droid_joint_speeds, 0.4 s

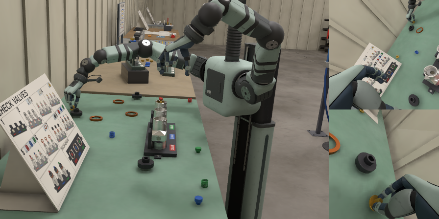R joints 112 32 42 51 28 -33 -73, 683 -310 24, 0 -1 -100, 89 45 -1, 1, tips 13 29 105, 13 49 106, 6 37 56, -8 34 50. L joints 162 36 28 65 59 -62 -90, 504 347 315, -1 0 -100, -82 57 1, 66, tips 13 0 105, 20 -79 106, 5 -78 106, -8 -34 55. Torso joints 622. Base. Camera 1030 1402 547, -41 -86 -29, -91 41 5

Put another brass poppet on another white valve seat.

[0.08, 0.01, -0.01, 0.05, 0.03, -0.01, 0.00, 0.99, 0.000, 0.000, 0.000, 0.000, 0.000, 0.000, 0.000, 0.000, 0.000, 0.000, 0.000, 0.000, 0.00, 0.00, 0.00, 0.00, 0.00, 0.00, 0.00, 0.18, 0.000, 0.000, 0.000, 0.000, 0.000, 0.000, 0.000, 0.000, 0.000, 0.000, 0.000, 0.000, 0.000, 0.000, 0.000, 0.000]
